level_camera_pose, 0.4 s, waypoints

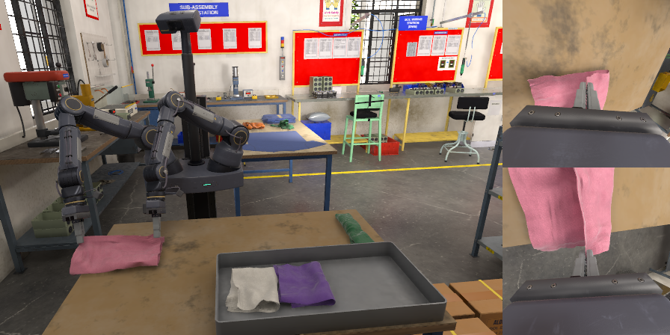R -621 594 1013, 18 90 -39, 8 -41 -91, 2. L -356 592 1036, 4 89 -45, 8 -45 -89, 2. Base. Camera 665, -1 32 95, 100 3 0
R345648503518590461508459409002 L411648509504589455508455411002 B500500500

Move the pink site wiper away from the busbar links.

R344655510514591460508459409000 L410656516503590457508457410001 B500499500
